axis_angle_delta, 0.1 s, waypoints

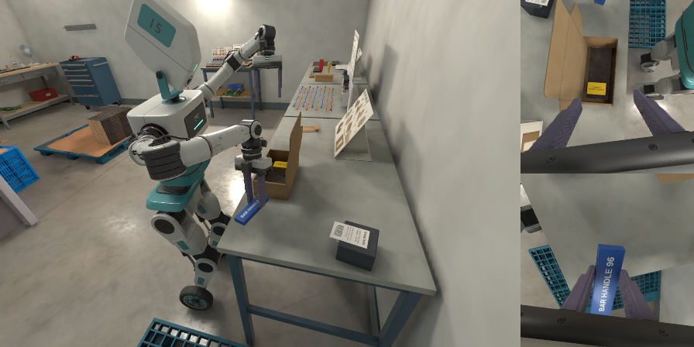R 426 -257 136, 5 -24 -97, 89 -43 15, 42. L 422 205 375, 3 -37 -93, -100 -8 0, 92. Base. Camera 575 -887 699, -16 81 -57, 99 15 -6

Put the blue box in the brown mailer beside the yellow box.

right position: 0.6 4.9 0.1; rotation: 0.04 -0.08 1.00 3.0; gripper: 3.2
left position: 0.0 0.1 0.0; rotation: 0.17 0.06 0.98 0.3
base: 0.0 0.0 0.0
